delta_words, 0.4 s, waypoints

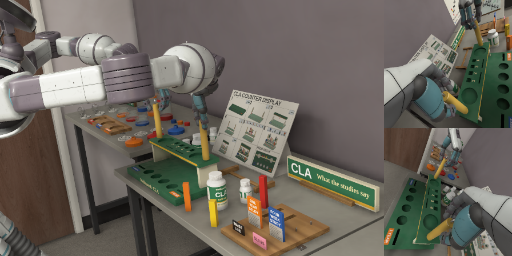R -10 473 1603, 1 100 0, -17 0 99, 33, tips 22 31 153, 33 85 154, 9 85 155. L -203 477 1921, -1 100 -1, -96 0 27, 33, tips 21 -31 153, 34 -84 155, 9 -85 154. Base. Camera 744, -3 29 96, 99 10 0

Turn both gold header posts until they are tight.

R right 1 down 1 away 1 ccw 34 tipleft 1 open 1t500500500i500501500m500500500 L right 0 ccw 34 open 1t500501500i500500500m500500500 B500500500
